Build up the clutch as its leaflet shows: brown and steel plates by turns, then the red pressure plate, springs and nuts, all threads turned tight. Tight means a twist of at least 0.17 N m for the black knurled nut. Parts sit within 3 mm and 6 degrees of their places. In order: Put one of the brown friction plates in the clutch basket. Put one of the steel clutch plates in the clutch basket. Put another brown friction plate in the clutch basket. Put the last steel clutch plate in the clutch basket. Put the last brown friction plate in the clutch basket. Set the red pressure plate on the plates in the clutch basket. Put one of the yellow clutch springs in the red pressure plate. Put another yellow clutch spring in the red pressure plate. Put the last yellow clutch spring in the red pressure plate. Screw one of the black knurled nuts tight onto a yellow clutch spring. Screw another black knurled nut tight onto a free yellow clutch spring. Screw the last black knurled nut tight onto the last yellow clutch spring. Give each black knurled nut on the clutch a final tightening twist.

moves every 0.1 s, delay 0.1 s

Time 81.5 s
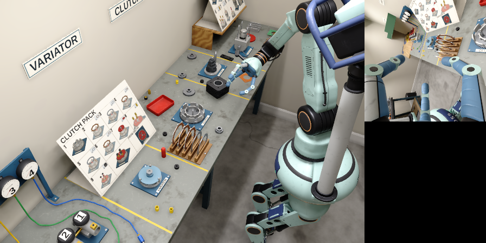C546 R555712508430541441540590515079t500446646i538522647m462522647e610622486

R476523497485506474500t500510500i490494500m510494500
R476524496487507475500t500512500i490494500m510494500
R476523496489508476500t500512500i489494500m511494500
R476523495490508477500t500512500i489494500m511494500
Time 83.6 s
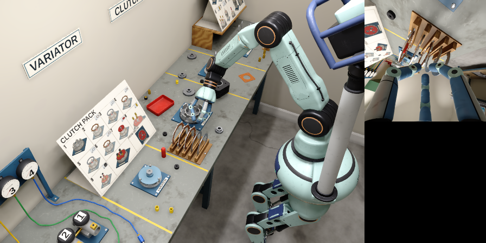C546 R517749493467571438588500453019t500482647i515509646m485509646e580638493

R491517484500501500500
R494512489
hold
hold
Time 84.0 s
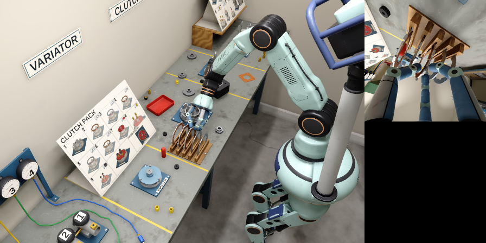C546 R514755487466571438588500452019t500482647i515509647m485509647e575641492

R500500500
hold
Rt500505500i496497500m504497500
hold
Rt500505500i496497500m504497500
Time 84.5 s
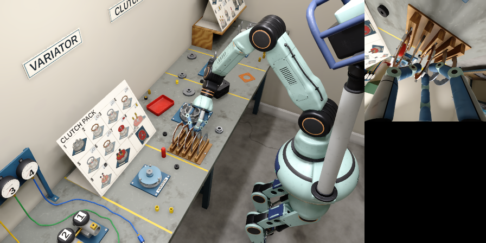C546 R514756487466571438588500452017t500483647i514508647m486508647e575641492

Rt500505500i495497500m505497500
Rt500505500i495498500m505498500
Rt500500499i495497500m505497500
Rt500499499i500500499m505496499
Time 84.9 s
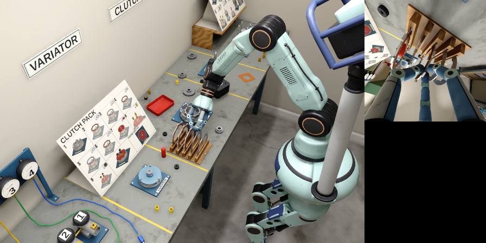C546 R514755487466571438588500452006t500489647i509506647m491506647e575641492

Rt500504498i497497498m503497498
Rt500510496i493495495m507496495
Rt500514494i487492492m511493492
R500499500t500513494i486491491m512492492
